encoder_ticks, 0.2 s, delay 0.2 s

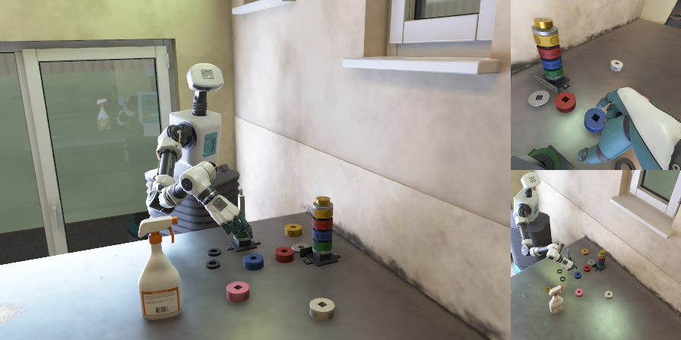R joints 48 44 86 54 -81 27, 623 -445 106, 14 45 -88, 95 -31 0, 53, tips 15 0 125, 15 93 125, 7 43 74, -10 40 66, -22 39 59. Torso joints 200. Base. Camera 1416 -1449 665, -57 78 -27, 81 58 -3
2592,2552,3027,2668,1124,2354,53,15,0,125,15,93,125,7,43,74,-10,40,66,-22,39,59,200,0,0,2048

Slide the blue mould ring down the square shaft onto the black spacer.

2730,2454,2770,2586,1173,2186,53,15,0,125,15,93,125,7,43,74,-10,40,66,-21,39,59,200,0,0,2048
